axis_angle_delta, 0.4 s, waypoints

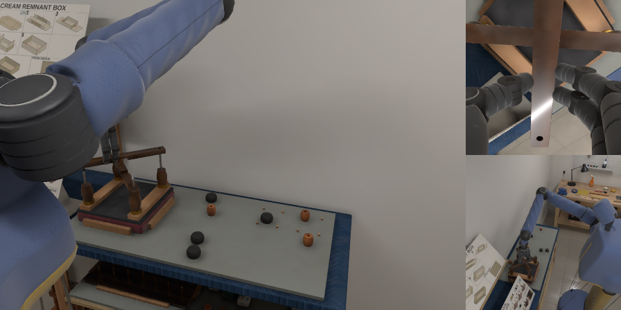R 667 100 246, 2 1 -100, -71 -70 -2, 22, tips 0 -23 176, 15 22 177, -15 22 177. Base. Camera -352 -666 801, 87 27 -41, 30 -95 1

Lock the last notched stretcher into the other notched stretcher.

position: 0.0 0.0 -0.6; rotation: -0.70 -0.71 -0.03 0.1; gripper: 0.7; thumb: 0.0 1.9 -0.7; index: 0.0 -1.6 -0.5; middle: 0.0 -1.6 -0.5
